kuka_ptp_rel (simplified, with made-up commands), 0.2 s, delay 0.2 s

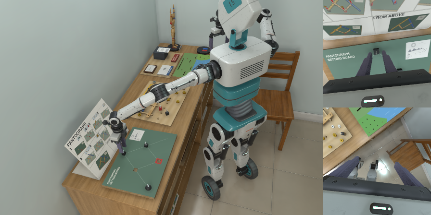R joints 109 37 -89 105 -72 98 -111, 417 -143 331, 0 0 -100, 0 -100 0, 128. L joints 57 101 -106 52 -51 59 -17, 122 788 74, 0 0 -100, 71 -71 0, 36. Torso joints 395. Base. Camera -998 996 1344, 69 -31 -66, -47 -88 -8

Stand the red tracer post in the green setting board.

L: PTP_REL {A1 -3.04, A2 3.24, A3 5.27, A4 11.21, A5 -4.93, A6 -1.95, A7 11.27}
